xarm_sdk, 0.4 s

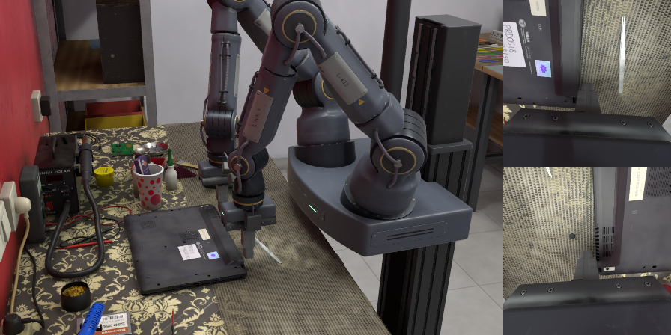R 347 -123 34, -1 0 -100, 100 0 -1, 0. L 350 107 34, 0 1 -100, -100 1 0, 0. Base. Camera 691 1191 747, -28 -87 -41, -95 30 1
right.set_servo_cartesian([347.2, -123.4, 33.9, -179.7, 0.0, 90.2])
right.set_gripper_position(0)
left.set_servo_cartesian([350.2, 106.9, 34.5, 179.7, 0.3, -90.4])
left.set_gripper_position(0)
base.move(0.0, 0.0, 0.0)

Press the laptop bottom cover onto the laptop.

right.set_servo_cartesian([349.6, -122.9, 18.9, -179.6, -0.1, 90.2])
right.set_gripper_position(3)
left.set_servo_cartesian([352.5, 106.2, 20.5, 179.7, 0.2, -90.4])
base.move(0.1, -0.1, 0.0)
